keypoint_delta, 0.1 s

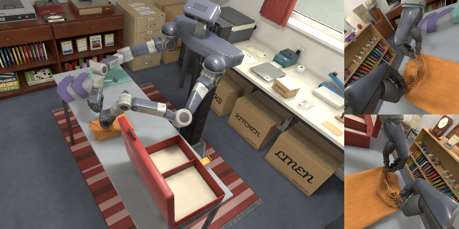R -286 1019 1072, 12 99 6, -22 8 -97, 0, tips 16 43 122, 21 59 125, 4 57 125, -12 52 122, -27 54 110. L -214 1019 965, 9 99 10, 99 -8 -13, 0, tips 16 -43 121, 20 -58 125, 4 -55 123, -13 -53 122, -28 -56 110. Base. Camera 1120, 9 68 73, 99 -13 0

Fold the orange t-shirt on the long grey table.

R488514493500500495502499504t501512496i499489496m500495498r500500500l500500500 L488514493501499500501499500t501490496i500508497m500501499r500500500l500500500 B500500500
